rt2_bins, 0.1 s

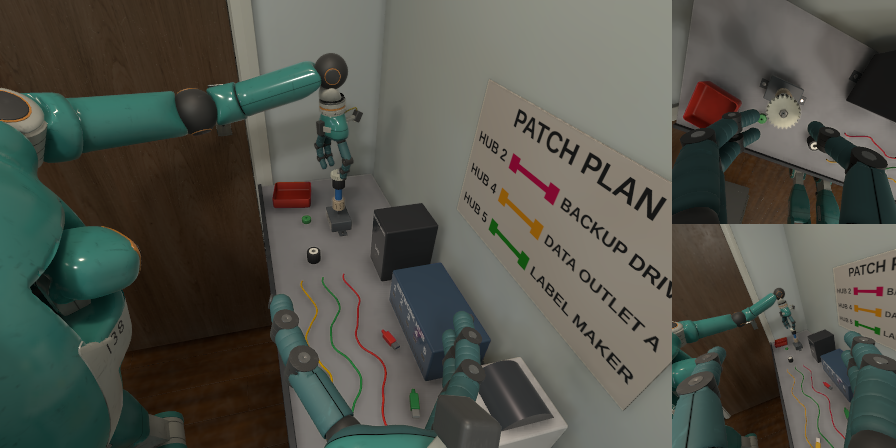R 404 -260 1166, 32 94 -7, 91 -33 -25, 126, tips 0 -75 146, 12 74 147, -12 74 147. L 608 352 941, 4 1 -100, 22 -98 0, 53, tips 0 35 146, 12 -34 147, -12 -34 147. Base. Camera 309 -419 1411, 29 73 -62, 93 -36 0

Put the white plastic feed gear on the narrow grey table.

0 128 128 128 128 128 128 0 128 128 128 128 128 128 128 128 128 130 128 124 128 130 128 148 128 128 128 128 128 128 128 128 128 128 128 128
